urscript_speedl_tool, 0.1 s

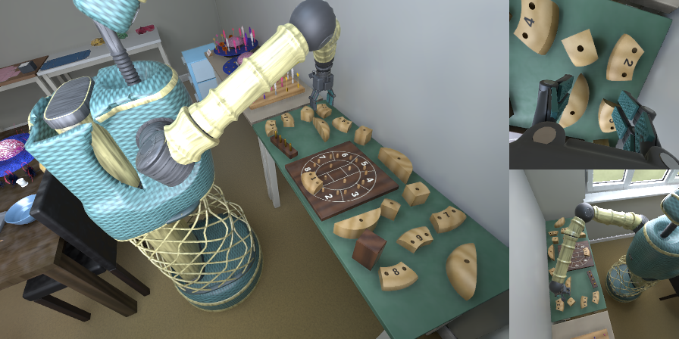R 230 692 1093, -1 100 -1, 95 1 30, 77. Base. Camera 803, -11 71 70, 99 15 0

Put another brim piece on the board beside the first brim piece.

speedl(in_tool([0.175, 0.111, 0.050, -0.01, 0.01, 0.05]), a=5)
rq_move(80)
set_base([0.000, 0.000, 0.00])
